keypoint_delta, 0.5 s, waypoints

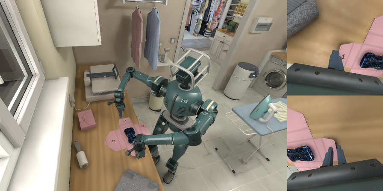R -136 962 921, 6 98 -17, -39 18 90, 13. L 24 972 557, -5 99 10, -39 -11 91, 0. Base. Camera 1920, 4 62 79, 100 -7 0

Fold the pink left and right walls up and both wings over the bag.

R503510462527485438478513549 L507518505506503488509500479
